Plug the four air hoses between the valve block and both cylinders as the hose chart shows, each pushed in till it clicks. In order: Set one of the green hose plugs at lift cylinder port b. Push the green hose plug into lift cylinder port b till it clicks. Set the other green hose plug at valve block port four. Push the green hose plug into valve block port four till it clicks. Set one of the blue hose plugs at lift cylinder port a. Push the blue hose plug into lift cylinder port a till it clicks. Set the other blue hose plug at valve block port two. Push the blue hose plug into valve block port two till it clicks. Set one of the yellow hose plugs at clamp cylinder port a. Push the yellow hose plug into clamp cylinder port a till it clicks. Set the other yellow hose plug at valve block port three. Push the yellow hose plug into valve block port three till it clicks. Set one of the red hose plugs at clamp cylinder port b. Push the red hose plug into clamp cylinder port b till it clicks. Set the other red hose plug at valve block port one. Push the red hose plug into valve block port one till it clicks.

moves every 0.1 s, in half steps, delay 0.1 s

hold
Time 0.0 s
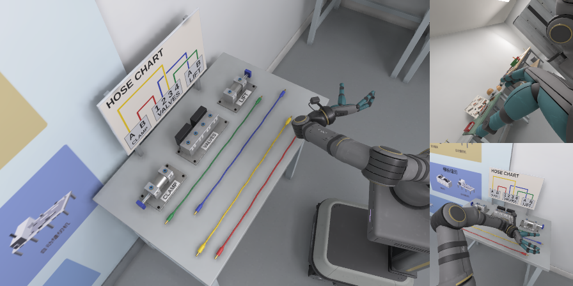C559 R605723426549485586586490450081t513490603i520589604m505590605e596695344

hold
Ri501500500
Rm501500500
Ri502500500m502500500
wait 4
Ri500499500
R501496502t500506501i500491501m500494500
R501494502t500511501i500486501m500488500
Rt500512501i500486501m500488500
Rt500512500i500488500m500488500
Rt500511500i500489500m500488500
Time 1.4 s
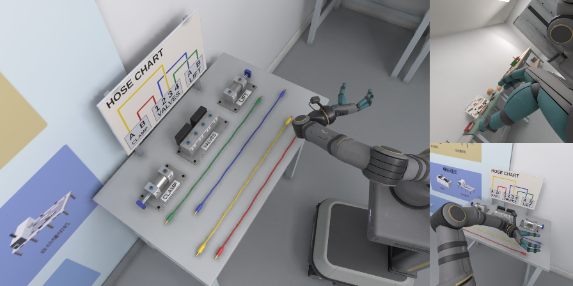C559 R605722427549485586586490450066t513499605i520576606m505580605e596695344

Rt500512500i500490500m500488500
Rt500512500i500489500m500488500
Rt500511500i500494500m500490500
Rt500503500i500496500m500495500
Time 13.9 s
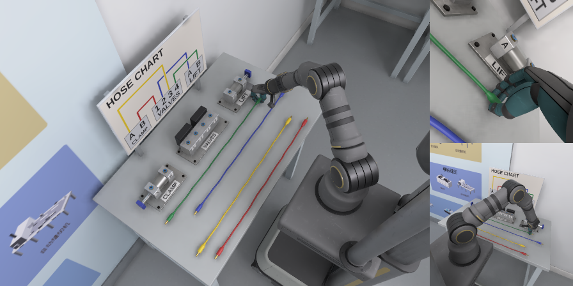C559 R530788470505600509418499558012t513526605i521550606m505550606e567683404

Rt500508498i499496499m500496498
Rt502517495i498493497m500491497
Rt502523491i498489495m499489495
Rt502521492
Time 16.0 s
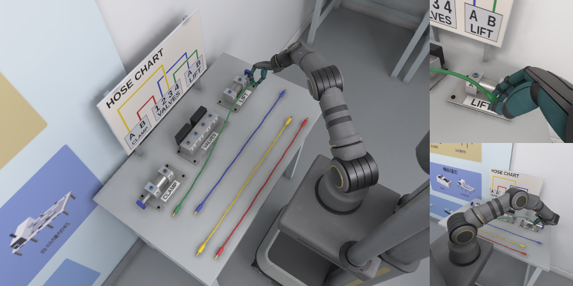C559 R525766477463586464430499571008t513528604i521548605m505548605e569690408

R493476521474526537500
R493478521474526537500
R496480521477528537500
R494482520477528537500
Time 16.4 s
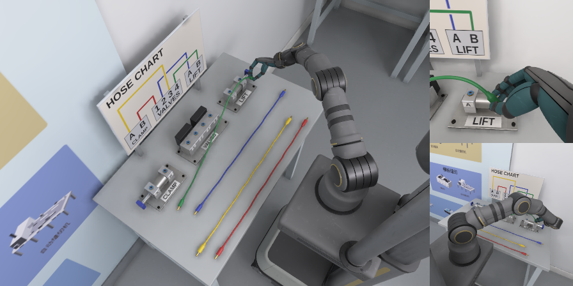C559 R523762480442570459441497581008t513528604i521548605m505548605e573694411

R494482520477528537500
R491484520477528537500
R491488520478530535500
R490496521480534534500e520506503
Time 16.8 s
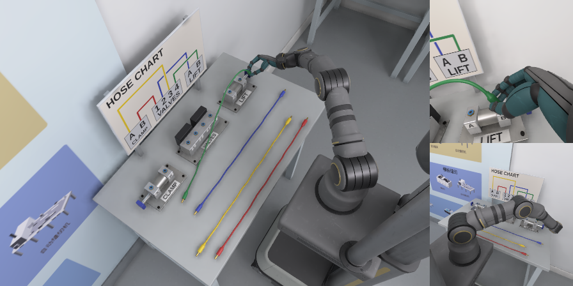C559 R521758484421549463457498590008t512528604i521548605m505548605e577697412

R488500520483536531500e520502503
R487506521486540528500
R486510520487540527500
R487512518488540523500
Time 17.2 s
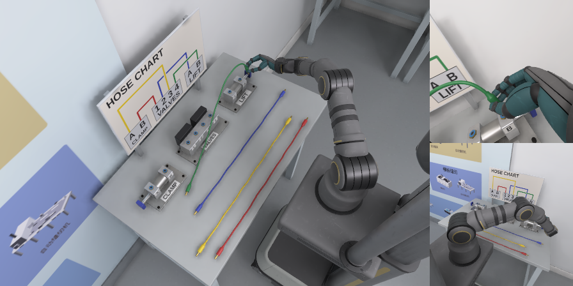C559 R519758488409534475474501597008t512528604i521548605m505548605e579697413

R489514517488536520500
R490512513491530517500
R490510510494524514500
Rt504521492
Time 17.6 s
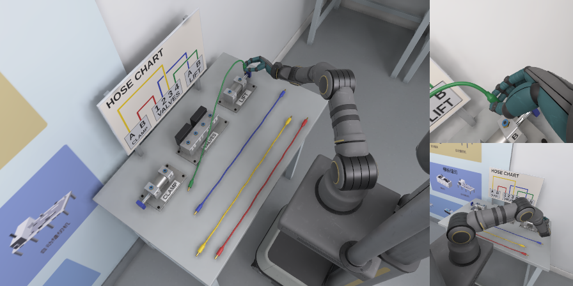C559 R516760491402521493494505600008t512528604i521548605m505548605e580698413

R497502503499508504500
R499500501
hold
hold
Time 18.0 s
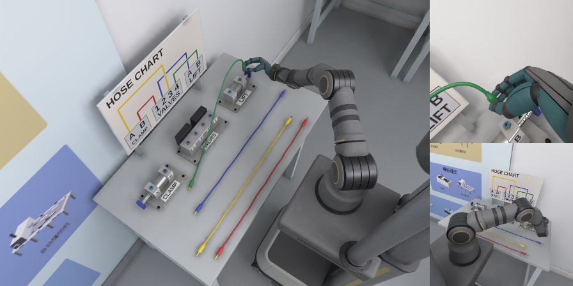C559 R516760492402519497498506600008t513528604i521548605m505548605e580698413

hold
R500500500
hold
hold
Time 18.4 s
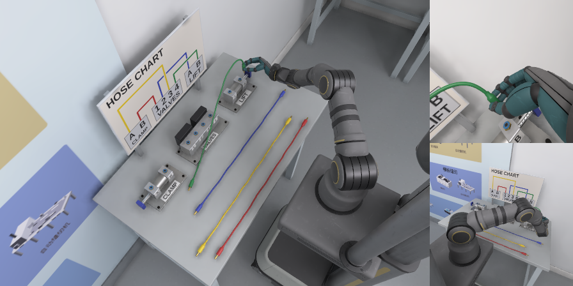C559 R516760492402519497498506600008t513528604i521548605m505548605e580698413

hold
hold
hold
hold
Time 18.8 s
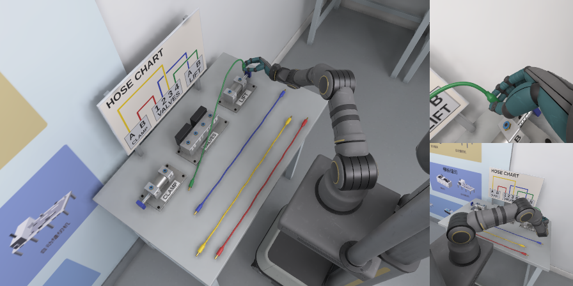C559 R516760492402519497498506600008t513528604i521548605m505548605e580698413

hold
hold
hold
hold
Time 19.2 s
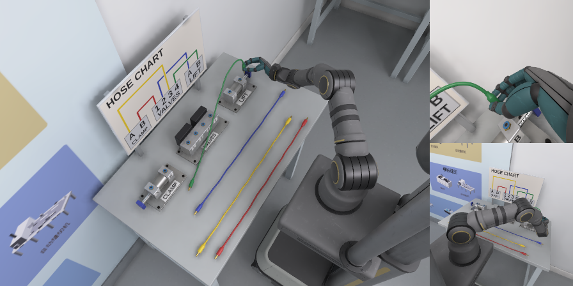C559 R516760492402519497498506600008t513528604i521548605m505548605e580698413

hold
hold
hold
hold
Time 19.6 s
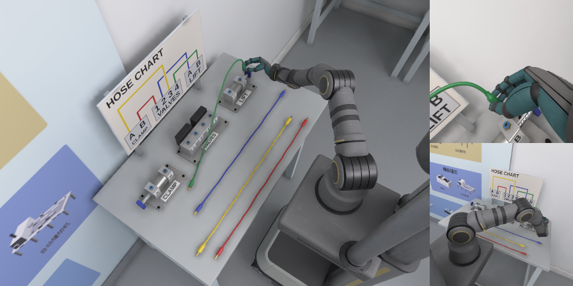C559 R516760492402519497498506600008t513528604i521548605m505548605e580698413

hold
hold
hold
hold
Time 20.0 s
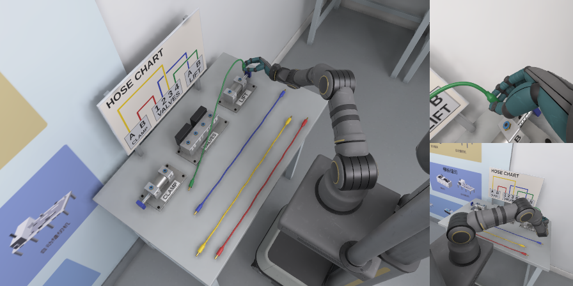C559 R516760492402519497498506600008t513528604i521548605m505548605e580698413

hold
hold
hold
hold
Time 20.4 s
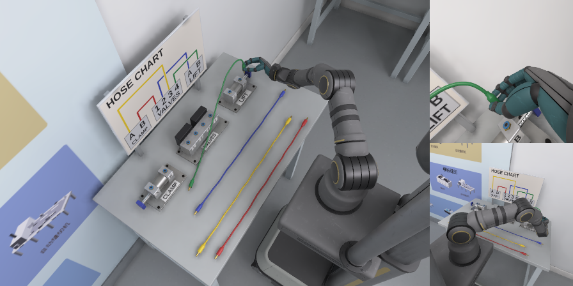C559 R516760492402519497498506600008t513528604i521548605m505548605e580698413

hold
hold
hold
hold
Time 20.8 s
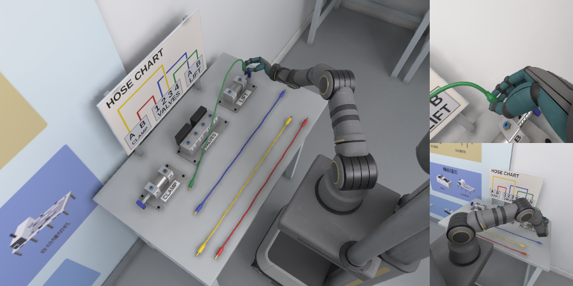C559 R516760492402519497498506600008t513528604i521548605m505548605e580698413

hold
hold
hold
hold
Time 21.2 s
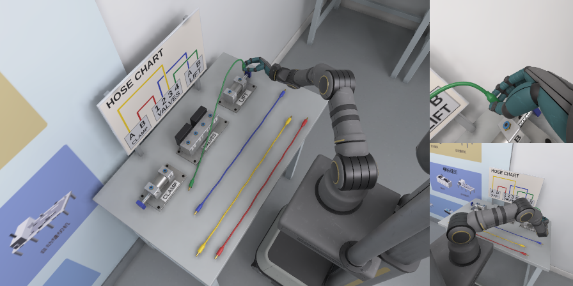C559 R516760492402519497498506600008t513528604i521548605m505548605e580698413

hold
hold
hold
hold
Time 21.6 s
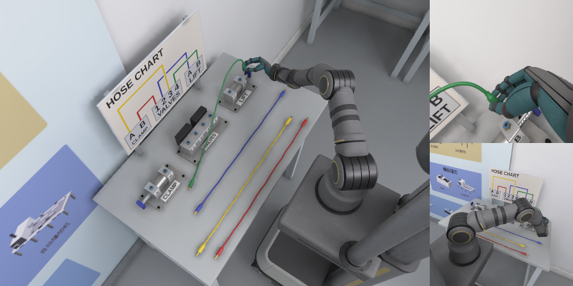C559 R516760492402519497498506600008t513528604i521548605m505548605e580698413

hold
hold
hold
hold
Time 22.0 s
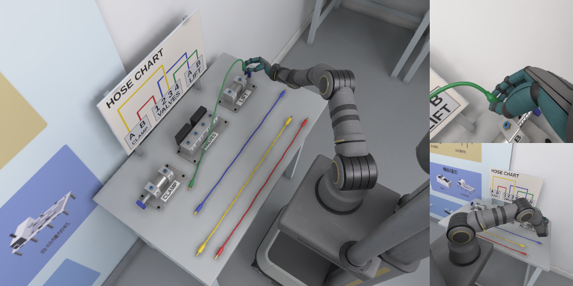C559 R516760492402519497498506600008t513527604i521548605m505548605e580698413

hold
hold
hold
hold
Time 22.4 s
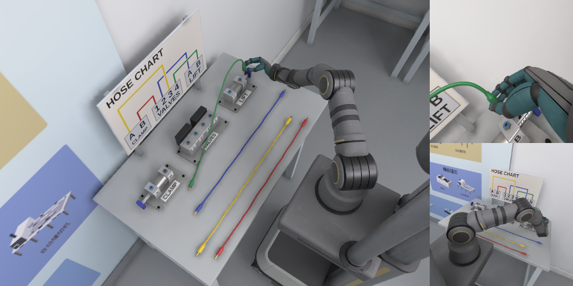C559 R516760492402519497498506600008t513527604i521548605m505548605e580698413

hold
R494508497500500503500
R487520493501500507500
R482528490503500509500
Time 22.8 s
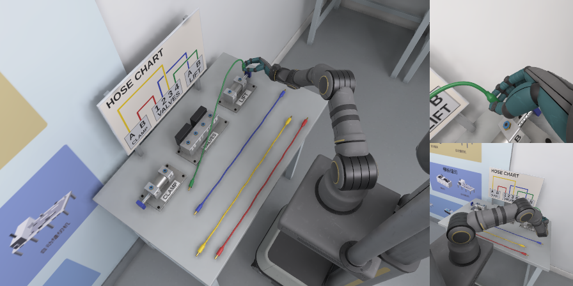C559 R515761491402518497498506600008t513527604i521548605m505548605e580699413

R480532491503500509500
R485530493503500509500
R489528494
R494518497
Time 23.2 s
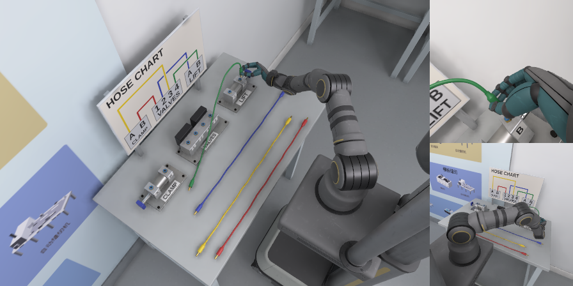C559 R513766490401513497497504600008t513527604i521548605m505548605e579705414

hold
hold
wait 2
R500502500
R499506501
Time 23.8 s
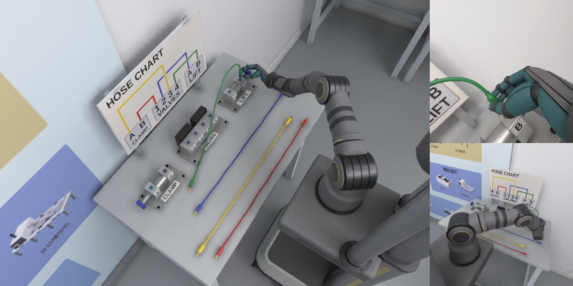C559 R512767490401513497497504600008t513527604i521548605m505548605e579706414

R499510501
R499508501
R500506500
R500506500
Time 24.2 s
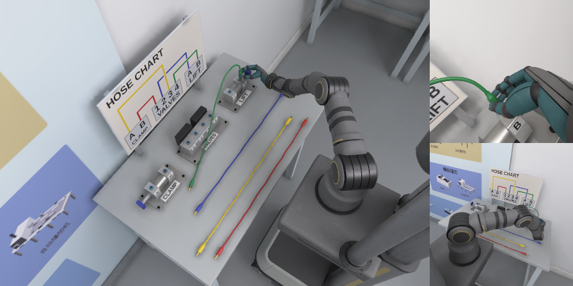C559 R512769490401513497497504600008t513527604i521548605m505548605e579708415

R500506500500500497500
R499506499
R499506499501500496500
R499508499501500496500
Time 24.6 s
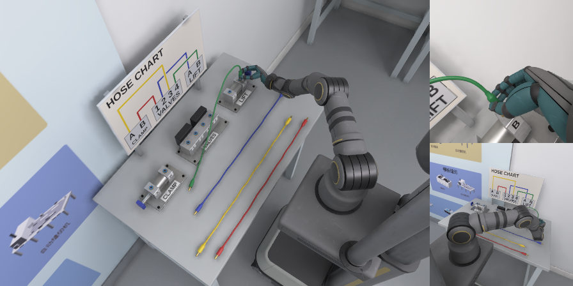C559 R512769490401514497497504600008t513528604i521548605m505548605e578708415

R499510499
R499510499
R500510500
R500510500
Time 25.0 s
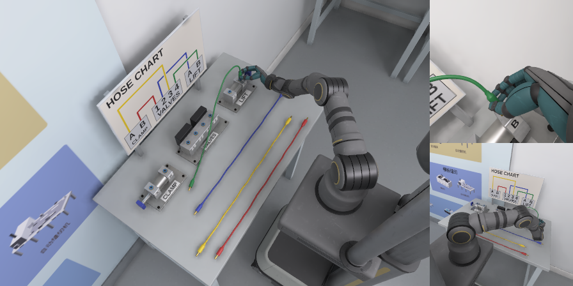C559 R512770490401515497497503600008t514528604i521548605m506548605e578709415

hold
R499500501500500500500
R500494500500500500500
hold
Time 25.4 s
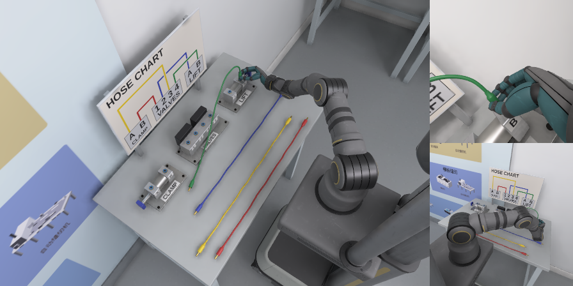C559 R512771490401515497497503600008t513528604i521548605m505548605e578709415

R500496500
hold
hold
hold
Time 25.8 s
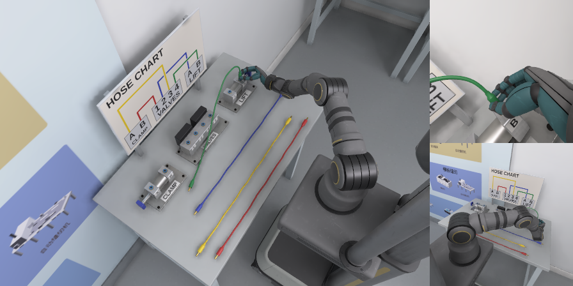C559 R512771490401515497497503600008t513528604i521548605m505548605e578709415

Rt503520492i498491496m499490495
Rt502510497i499496498m500495498
R501498499499500499500t500499500i500501500m501500500
Rm500501500
Rt500499500i500502500m500502500
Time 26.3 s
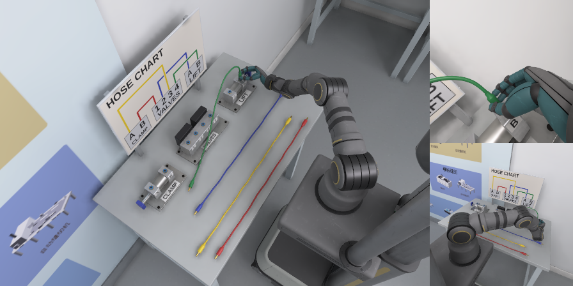C559 R512771490401515497497503600011t512526605i521549605m506549605e578709415

Rt501499500i500502500m499502500
R499500499t501497500i500504500m500503500
Rt500494500i500507500m500507500
Rt500496500
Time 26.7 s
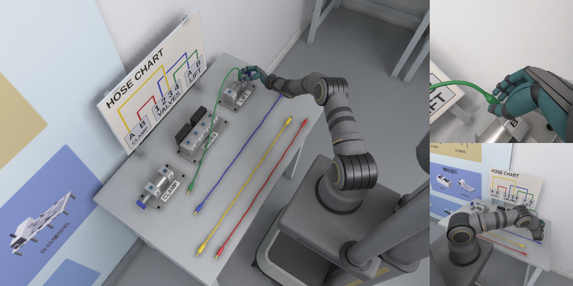C559 R512770490401516497497504600016t513524605i521552605m505552605e578708415

hold
Rm500502500
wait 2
R500496500503498492500
R499492501504494479500i499500500
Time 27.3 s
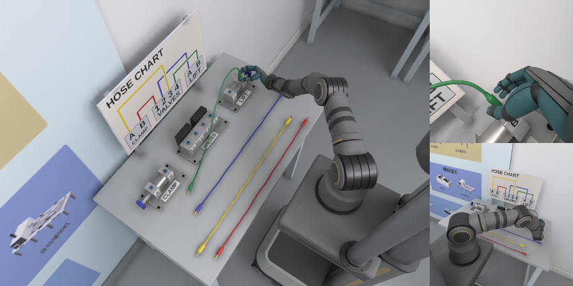C559 R512770490401516497497504600024t513520605i521557605m506558605e578708415

R497488500507490465500
R496484501509486458500
R494482500509486455500
R494482500510484453500t500501500
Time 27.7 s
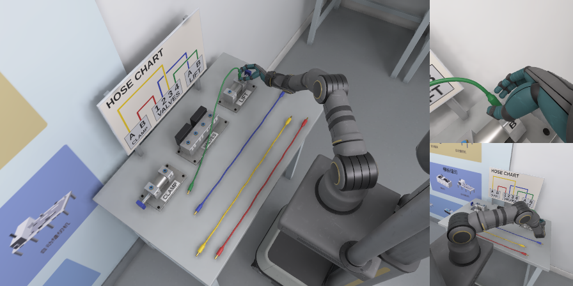C559 R512770490405531493493501600024t513520605i520557605m506558605e576703414

R494484500509484452500
R494484500509486452500
R494484500509486452500
R493484499509486452500
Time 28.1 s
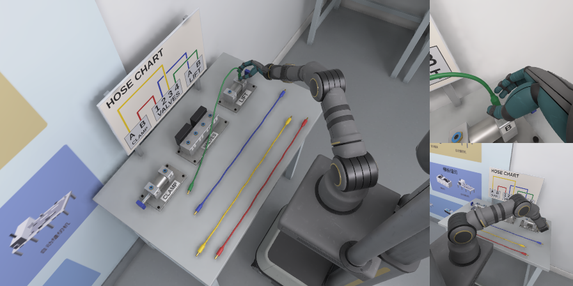C559 R511768490417555488484498599024t513521605i520557605m506558605e572696411

R493484499509484452500
R493484499509484455500
R493486499507486456500
R493486499507488459500
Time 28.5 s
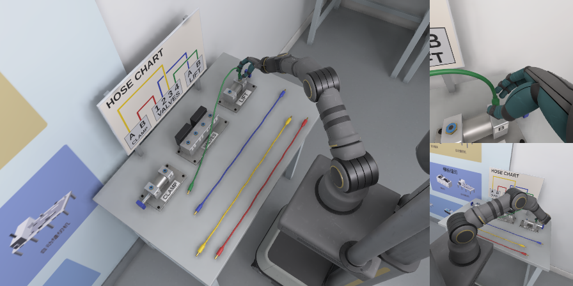C559 R511766489436575485475498597024t513521605i520557605m506558605e566691408

R494490500506490469500
R497492500504494482500
hold
R500498500
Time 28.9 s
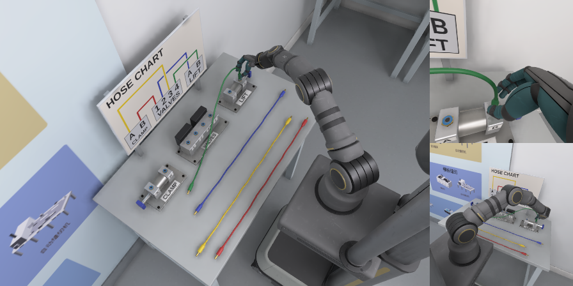C559 R511765489452586484469500595024t513521605i520557605m506558605e560690405

hold
hold
Rt500503500i500497500m500497500
R499502501t500506499i500498500m500497499
Rt500502500m500498500
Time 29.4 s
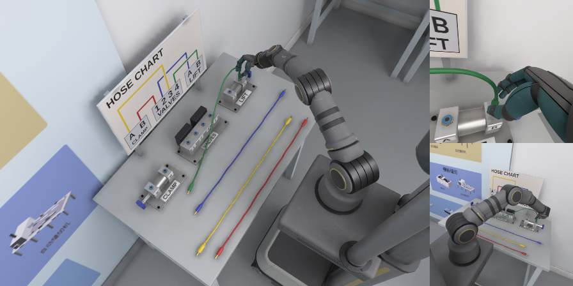C559 R511765489453587485469500595021t513523605i520556605m505556605e560690405

Rt500505500i500495500m500495500
hold
Rt500504500i500495500m500495500
Rt500505500i500495500m500495500
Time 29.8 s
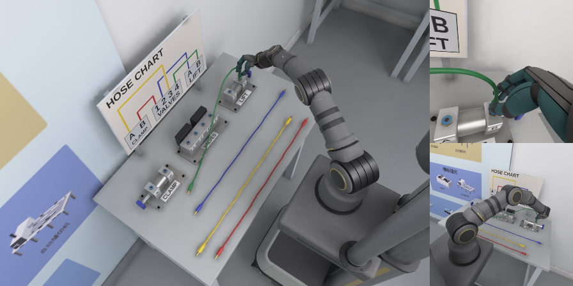C559 R511765489453587485469500595011t513527605i520551605m506551605e560690405

Rt500505500i500495500m500495500
Rt500505500i500495500m500495500
Rt500499500i500494500m500500499
R499500499t500505498i500496499m500497498
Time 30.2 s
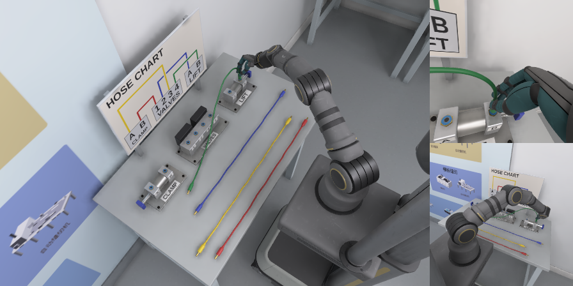C559 R511765489453587485469500595005t513530605i520547606m506548606e560690405

Rt501516494i498493497m499491496
Rt502526489i497490494m499487494
Rt502523491i498491496m499488495
R500504500t503521492
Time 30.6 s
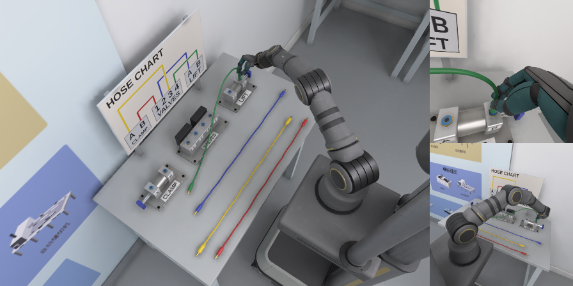C559 R511765489453587485469500595002t512532604i520545605m507549606e560690405

R501510499
R501514499
R501520499t503522490m498486493
R501524499t503525489i496489495m497485493
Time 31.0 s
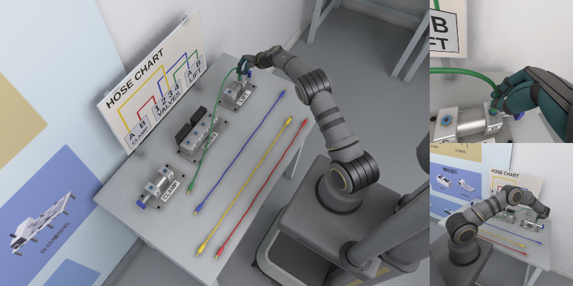C559 R511765489452587485469499595002t513532605i521545605m507549606e560690405

R501528499t503527487i496488495m497484492
R501530499
R500530497i497488494
R499530499
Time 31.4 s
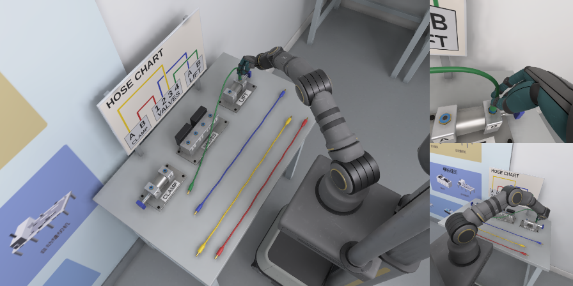C559 R511767490452587486469499595000t514535604i520545605m500547606e560691406

R496530499
R496530499
hold
hold
hold
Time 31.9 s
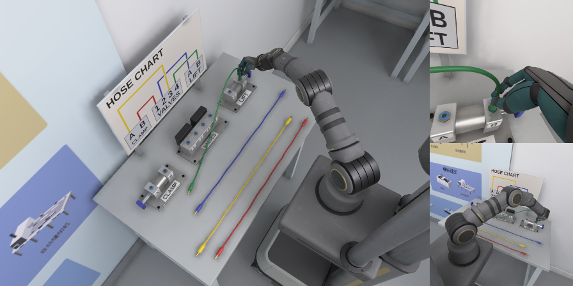C559 R511768489452587486469498595000t515536604i520546605m500547606e560692406

R496516499t501522489i497488495m504487493
R496510499t501521489
R496504499t501520490m504488494
R494498500t501519491i497489496
Rt500512494i498494497m504492495
R493498499t498496499i500504499m504503498
